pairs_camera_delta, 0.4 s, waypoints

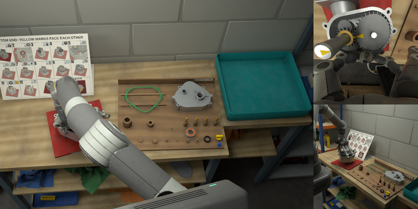R -321 90 1492, -1 50 87, 99 -11 8, 46, tips 0 -36 158, 30 118 163, 0 34 161, -30 117 163. Base. Camera 1441, 4 -54 -84

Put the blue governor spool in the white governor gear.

position x=+1 y=-11 z=-18 grip=+1 thumb thumb_x=+0 thumb_y=+0 thumb_z=+0 index index_x=+0 index_y=+6 index_z=-5 middle middle_x=+0 middle_y=+0 middle_z=+0 ring ring_x=+0 ring_y=+7 ring_z=-6 | base forward=+0 left=+0 turn_left=+0.0
